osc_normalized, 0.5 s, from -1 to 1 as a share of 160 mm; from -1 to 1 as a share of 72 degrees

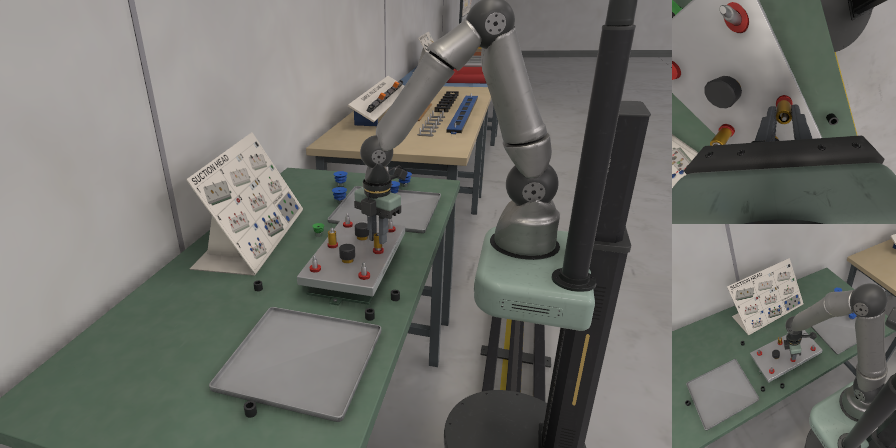R 387 116 103, 0 0 -100, -93 37 0, 21. Base. Camera 60 1218 700, 33 -84 -44, -94 -35 -5

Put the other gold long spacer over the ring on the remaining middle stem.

[0.000, -0.002, -0.038, 0.000, 0.000, 0.000, 0.35, 0.000, 0.000, 0.000]
